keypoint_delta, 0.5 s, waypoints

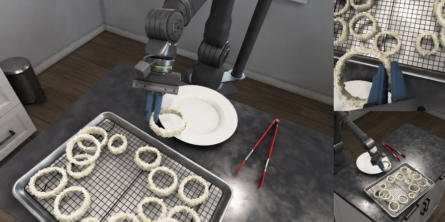R -4 432 375, -7 87 -48, -99 0 15, 7. Camera 559, 6 73 68, 100 -8 0

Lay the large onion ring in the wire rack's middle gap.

R415532389490497495482497503
